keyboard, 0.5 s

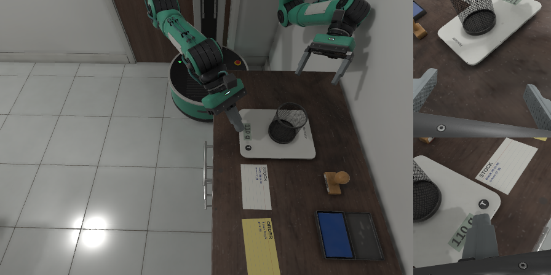R 89 536 312, 46 69 -56, -77 0 -64, 0. L 340 522 489, -42 56 -71, -61 40 68, 110. Camera 1427, 0 89 46, 100 0 0

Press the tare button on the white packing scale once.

R> d4 f3 s4
